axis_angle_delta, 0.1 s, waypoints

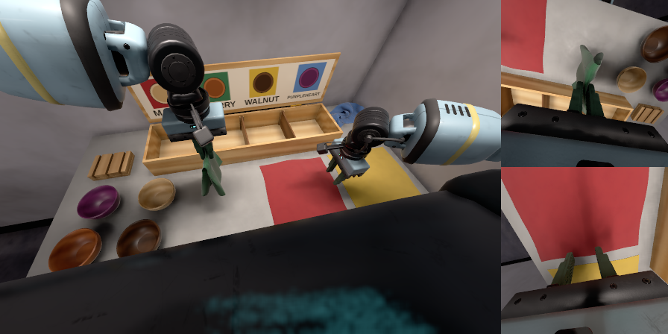R 380 -345 75, -1 -1 -100, 100 0 -1, 40. L 423 39 232, 0 0 -100, 0 100 0, 8. Base. Head -12 55. Camera 147 -14 549, 56 -11 -82, -20 -98 0

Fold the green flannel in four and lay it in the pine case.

right position: 0.0 0.0 0.0
left position: 0.0 0.0 0.0; rotation: -0.81 0.56 -0.18 0.3; gripper: 0.4
base: 0.0 0.1 0.0
head: -0.5 -0.5
